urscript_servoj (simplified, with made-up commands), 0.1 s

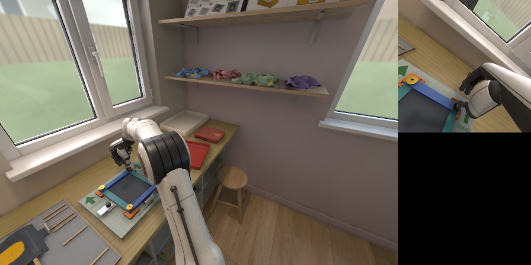R joints 10 29 80 13 45 -53, 782 -49 878, 0 0 -100, 96 28 0, 29, tips 21 43 176, 33 92 178, 9 93 178, -14 57 94, -30 56 84. Torso joints 359. Base. Camera 9 94 1452, 64 -59 -49, -68 -73 0
servoj([0.1746, 0.5118, 1.3965, 0.2244, 0.7929, -0.9229])
rq_move(202)
set_thumb([0.021, 0.043, 0.176])
set_index([0.033, 0.092, 0.178])
set_middle([0.009, 0.093, 0.178])
set_ring([-0.014, 0.057, 0.094])
set_little([-0.030, 0.056, 0.084])
set_torso([0.359])
set_base([0.000, 0.000, 0.0000])

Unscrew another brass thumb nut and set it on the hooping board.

servoj([0.1847, 0.5080, 1.4020, 0.2320, 0.7964, -0.9371])
rq_move(200)
set_thumb([0.022, 0.042, 0.177])
